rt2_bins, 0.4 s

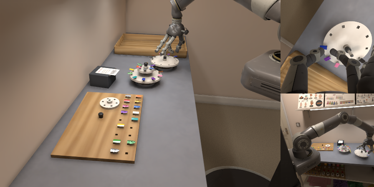R 756 -228 110, 0 -4 -100, 20 98 -4, 15, tips 0 -20 176, 30 125 157, 0 18 178, -30 123 158. Base. Camera -113 880 580, 63 -59 -50, -67 -74 2

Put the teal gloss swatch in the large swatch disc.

0 92 201 144 132 127 110 229 128 128 128 128 128 128 128 128 128 128 128 128 128 128 128
